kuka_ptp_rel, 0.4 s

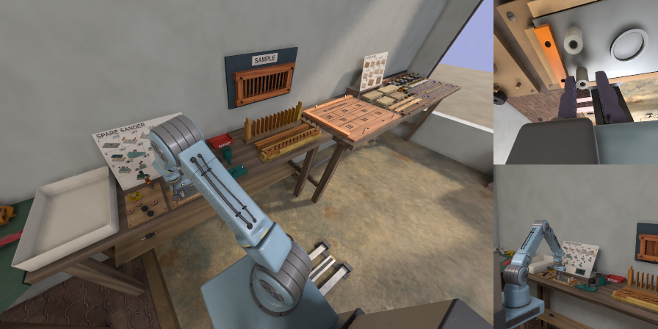R joints -20 47 -5 95 -5 45 -1, 585 163 31, -1 1 -100, 1 -100 -1, 25. Torso joints 528. Base. Camera 10 141 687, 61 -38 -70, -53 -85 0

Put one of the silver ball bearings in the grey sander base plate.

PTP_REL {A1 -0.32, A2 -1.30, A3 -0.18, A4 -0.46, A5 -0.76, A6 2.06, A7 -0.20}
